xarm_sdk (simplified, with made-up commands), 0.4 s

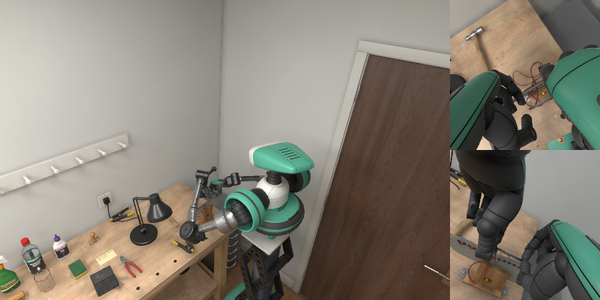R 405 14 244, 17 17 -97, 99 -2 17, 0, tips 17 39 106, 19 51 109, 7 45 62, -10 43 56, -22 42 51. L 401 69 241, -42 -18 -89, -91 1 42, 7, tips 17 -31 106, 18 -63 108, 6 -44 74, -10 -41 66, -21 -39 59. Base. Camera -566 968 1406, 58 -62 -52, -72 -70 3
right.set_servo_cartesian([405.4, 13.7, 243.7, 170.1, -9.7, 90.8])
right.set_gripper_position(0)
right.move_thumb(16.9, 38.6, 106.3)
right.move_index(19.1, 51.0, 108.5)
right.move_middle(6.6, 45.3, 62.5)
right.move_ring(-10.1, 43.3, 55.7)
right.move_little(-22.3, 41.9, 50.6)
left.set_servo_cartesian([400.9, 68.8, 241.3, 154.6, -9.8, -86.3])
left.set_gripper_position(62)
left.move_thumb(17.4, -31.4, 106.2)
left.move_index(18.0, -62.9, 107.8)
left.move_middle(6.1, -43.8, 73.7)
left.move_ring(-9.7, -40.6, 65.8)
left.move_little(-21.2, -38.9, 59.5)
base.move(0.0, 0.0, 0.0)

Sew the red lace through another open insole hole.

right.set_servo_cartesian([405.4, 13.5, 243.6, 170.1, -9.7, 90.7])
right.move_thumb(22.6, 55.6, 96.2)
right.move_index(23.1, 35.9, 96.6)
right.move_middle(6.6, 44.8, 62.8)
right.move_ring(-10.2, 43.0, 55.8)
right.move_little(-21.9, 41.9, 51.1)
left.set_servo_cartesian([401.4, 52.5, 241.1, 154.2, -10.9, -86.7])
left.set_gripper_position(66)
left.move_thumb(17.4, -31.3, 106.2)
left.move_index(18.4, -62.7, 107.6)
left.move_middle(5.9, -44.1, 73.1)
left.move_ring(-9.7, -40.6, 65.7)
left.move_little(-21.0, -38.9, 59.5)
base.move(-0.1, 0.1, 0.0)
